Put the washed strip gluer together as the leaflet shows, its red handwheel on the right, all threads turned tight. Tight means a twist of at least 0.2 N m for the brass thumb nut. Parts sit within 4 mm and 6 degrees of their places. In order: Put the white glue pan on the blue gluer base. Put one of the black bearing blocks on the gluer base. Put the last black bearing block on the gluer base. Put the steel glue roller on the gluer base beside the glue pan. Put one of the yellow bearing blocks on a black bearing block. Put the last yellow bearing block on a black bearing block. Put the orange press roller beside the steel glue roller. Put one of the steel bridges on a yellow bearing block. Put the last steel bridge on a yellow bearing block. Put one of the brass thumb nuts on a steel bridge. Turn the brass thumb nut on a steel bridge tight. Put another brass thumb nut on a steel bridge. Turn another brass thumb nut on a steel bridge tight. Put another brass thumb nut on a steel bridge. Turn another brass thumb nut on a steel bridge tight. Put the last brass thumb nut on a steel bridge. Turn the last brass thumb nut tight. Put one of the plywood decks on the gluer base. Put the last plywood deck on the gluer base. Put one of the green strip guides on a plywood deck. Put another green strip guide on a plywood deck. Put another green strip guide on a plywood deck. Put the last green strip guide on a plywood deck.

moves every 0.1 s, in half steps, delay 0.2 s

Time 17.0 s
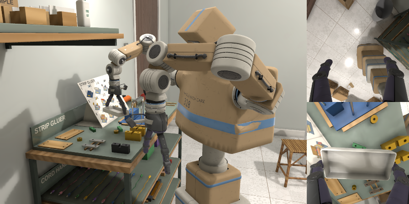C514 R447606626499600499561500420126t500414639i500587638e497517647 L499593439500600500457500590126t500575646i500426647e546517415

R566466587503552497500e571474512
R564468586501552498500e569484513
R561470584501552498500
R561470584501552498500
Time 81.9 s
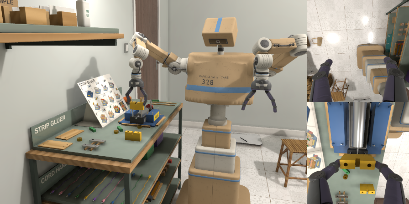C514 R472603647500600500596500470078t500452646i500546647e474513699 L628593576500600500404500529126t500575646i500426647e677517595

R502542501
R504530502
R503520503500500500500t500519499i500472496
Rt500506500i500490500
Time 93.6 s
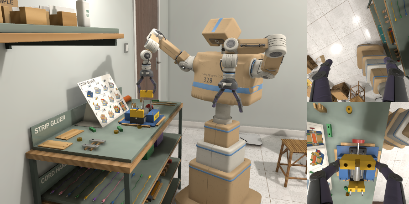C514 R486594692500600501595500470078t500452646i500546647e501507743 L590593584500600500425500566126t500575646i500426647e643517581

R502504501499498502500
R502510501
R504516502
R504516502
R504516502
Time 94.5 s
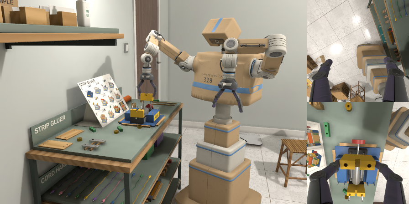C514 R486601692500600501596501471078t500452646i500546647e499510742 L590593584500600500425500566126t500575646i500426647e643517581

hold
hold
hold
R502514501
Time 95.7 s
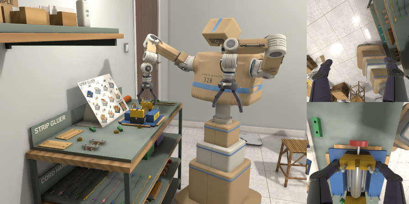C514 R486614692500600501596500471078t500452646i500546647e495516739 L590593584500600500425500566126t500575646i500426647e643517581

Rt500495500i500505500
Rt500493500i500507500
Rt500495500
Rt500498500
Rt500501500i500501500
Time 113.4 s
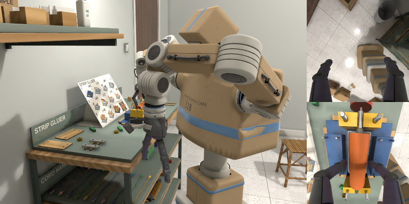C514 R479612670500600500596500471052t500465645i500534646e523518644 L498593428500600500457500590126t500575646i500426647e545517404

R494420480
R483420459497500501500t500497500i500503500
R470448436496502500500
R458482413493500501500t500496501i500504500
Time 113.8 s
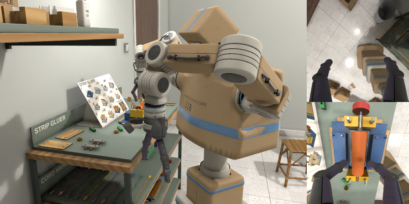C514 R477599666499600500596501471054t500465645i500535647e524511639 L498593428500600500457500590126t500575646i500426647e546517404

R453506404493500501500
R452512402492500503500t500496500i500504500
R452514402492500503500t500497500
R456514403492500503500t500496500i500504500
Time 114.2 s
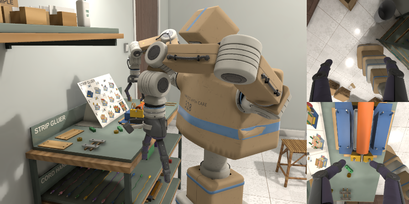C514 R467598647498600496596500470062t500461646i500539647e520511639 L498593428500600500457500590126t500575646i500426647e545517404

R455514405493500501500
R453514404492500503500t500496500i500505500
R453516404492500503500
R455514405492500503500t500496500i500505500
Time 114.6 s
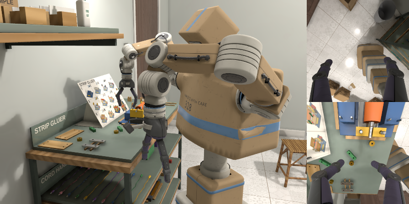C514 R456602627497600491596500470069t500457646i500542647e511515640 L498593428500600500457500590126t500575646i500426647e545517404

R454514402492500503500i500503500
R454514402492500503500t500496500i500504500
R454514402492500503500
R451514403492500503500t500496500i500504500
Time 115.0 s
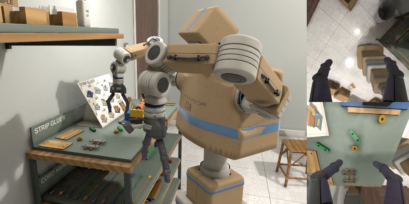C514 R445605607496599487596500471078t500453646i500547647e497520638 L498593428500600500457500590126t500575646i500426647e546517404

R451514403492500503500t500497500
R451514403492500503500t500496500i500505500
R454512402492500503500
R452514402491500505500t500496500i500504500
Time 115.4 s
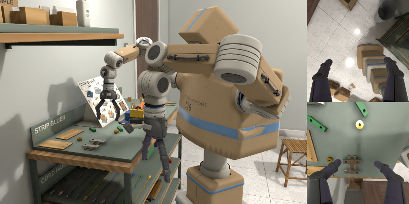C514 R435609587495598482595499470086t500448646i500551647e483519627 L498593428500600500457500590126t500575646i500426647e546517404

R454514407i500503500
R457512410494500504500t500497500i500503500
R464508424494498504500
R474506446494498504500
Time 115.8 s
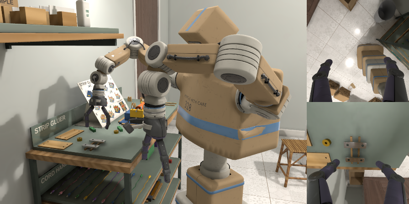C514 R424613567494597478595499470094t500445646i500555647e471519612 L498593428500600500457500590126t500575646i500426647e546517404

R488504473
R497504492
R501504498
R502502501
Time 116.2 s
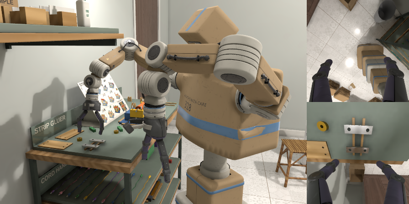C514 R421615560493597476596500471095t500444646i500556647e468521607 L498593428500600500457500590126t500575646i500426647e546517404

R502500501
hold
hold
hold
R503516499
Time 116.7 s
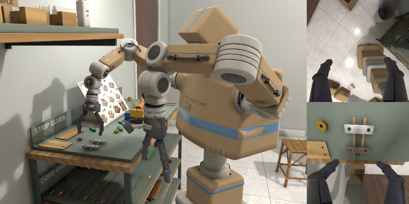C514 R420616560493597476596500471096t500444646i500556647e467521607 L498593428500600500457500590126t500575646i500426647e546517404

R503536499
R503550499
R502550501
R503544499497500501500
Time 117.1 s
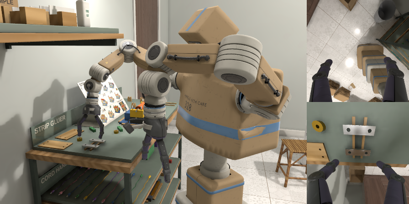C514 R420622560493597476596500471096t500444646i500556647e465525606 L498593428500600500457500590126t500575646i500426647e546517404

R503534499
R504526500
R504518500
R502508501
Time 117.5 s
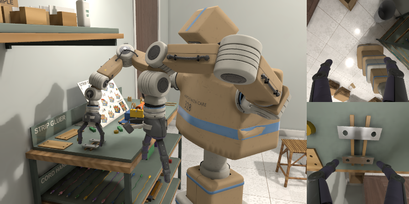C514 R420631560493597475596500471096t500444646i500556647e463530606 L498593428500600500457500590126t500575646i500426647e546517404

hold
hold
Rt500508500i500495500
Rt500513500i500489500
Ri500489500
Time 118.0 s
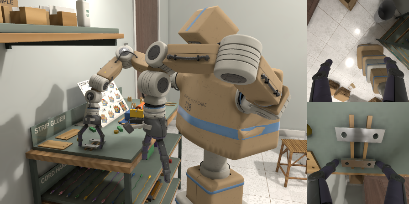C514 R420633560492596475596500471095t500444646i500556647e463530605 L498593428500600500457500590126t500575646i500426647e546517404

Rt500499500i500498500
Rt500501500i500493500
Rt500507500i500485500
Rt500512499i500481499
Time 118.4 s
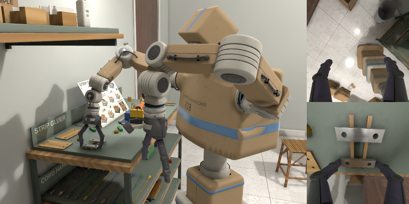C514 R420632560492596475596500471082t500451646i500550647e463530605 L498593428500600500457500590126t500575646i500426647e546517404

hold
Rt500516499i500479498
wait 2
R508470506
R514446517
R528440545
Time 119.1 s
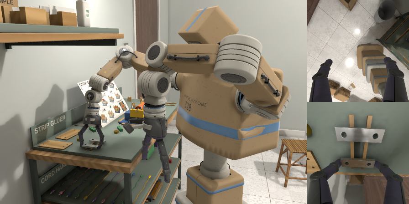C514 R420632560492597475596500471079t500452646i500547647e464529606 L498593428500600500457500590126t500575646i500426647e546517404

R541450569
R550460584
R554466590
R554468590
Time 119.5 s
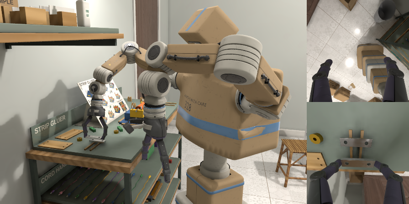C514 R427621571492596475596500470079t500452646i500547647e474524620 L498593428500600500457500590126t500575646i500426647e546517404

R553468587e568526579
R553468587e569532571
R552470585e568514553
R553470586e573484537
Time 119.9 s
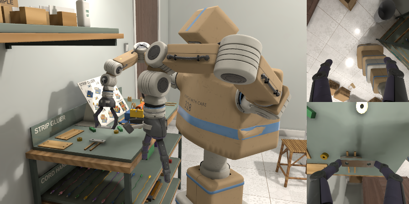C514 R437615589492596474596500471079t500452646i500547647e489530638 L498593428500600500457500590126t500575646i500426647e546517404

R557468592
R559468593
R557468592
R554468590
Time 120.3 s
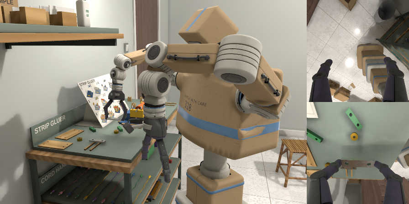C514 R448610607492596474596500471079t500452646i500547647e506524644 L498593428500600500457500590126t500575646i500426647e546517404

R553468587500502500500
R553468587
R554466590
R553468587
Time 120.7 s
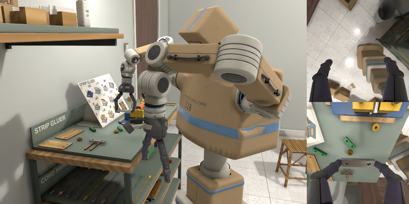C514 R460604626492596474595500470079t500452646i500547647e521517643 L498593428500600500457500590126t500575646i500426647e545517404

R550470584
R541486565
R529504544
R516512523
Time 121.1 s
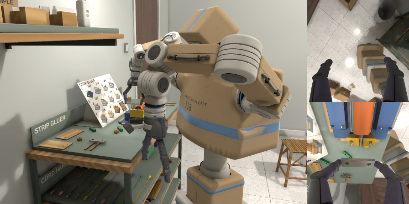C514 R470598644491596474595500470079t500452646i500547647e528512641 L498593428500600500457500590126t500575646i500426647e545517404

R506510507
R503506499
R503502497
R503500499
